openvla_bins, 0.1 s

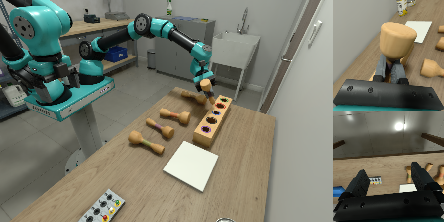R -340 -67 542, -4 81 59, 42 -52 74, 94. L 194 -81 765, 13 81 -57, -90 35 28, 15. Camera 524, 4 -81 -59

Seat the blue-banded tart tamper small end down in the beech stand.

128 128 128 128 128 128 255 134 129 125 118 109 126 1
